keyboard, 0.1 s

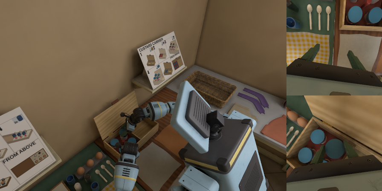R -146 1039 820, -57 82 -3, -6 0 100, 59. L -90 992 546, -13 98 17, 79 0 62, 91. Base. Camera 1141, 0 65 76, 100 0 0

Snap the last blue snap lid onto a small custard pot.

R> f2 s1 x10
